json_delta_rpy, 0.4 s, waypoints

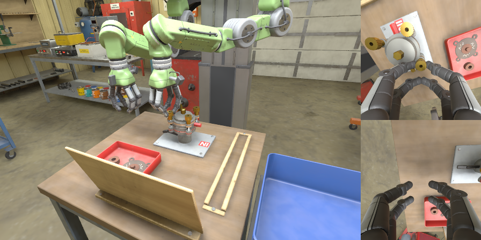R 451 -219 946, 0 0 -100, 0 100 0, 32, tips 18 -24 146, 18 24 147, -18 24 146, -18 -24 147. L 439 -50 955, 0 0 -100, 93 -36 0, 15, tips 19 15 146, 18 -16 146, -18 -4 142, -18 7 142. Base. Camera 973 296 1251, -77 -42 -47, -45 89 -5

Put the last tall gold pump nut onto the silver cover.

{"right": {"position": {"x": 0.3, "y": 0.0, "z": 0.7}, "rotation": {"roll": -0.1, "pitch": 0.0, "yaw": 0.0}, "grip": 0.26, "thumb": {"thumb_x": 0.3, "thumb_y": -0.5, "thumb_z": 0.4}, "index": {"index_x": 0.0, "index_y": 0.5, "index_z": 0.3}, "middle": {"middle_x": 0.0, "middle_y": 0.1, "middle_z": -0.1}, "ring": {"ring_x": 0.0, "ring_y": 0.3, "ring_z": -0.9}}, "left": {"position": {"x": -10.0, "y": 10.3, "z": 0.5}, "rotation": {"roll": -0.1, "pitch": 0.1, "yaw": -47.1}, "grip": 0.01, "thumb": {"thumb_x": -0.2, "thumb_y": -15.6, "thumb_z": -6.9}, "index": {"index_x": 0.0, "index_y": 22.3, "index_z": -10.1}, "middle": {"middle_x": 0.0, "middle_y": 12.3, "middle_z": -7.0}, "ring": {"ring_x": 0.0, "ring_y": -12.9, "ring_z": -6.2}}, "base": {"forward": -0.1, "left": 0.2, "turn_left": 0.1}}
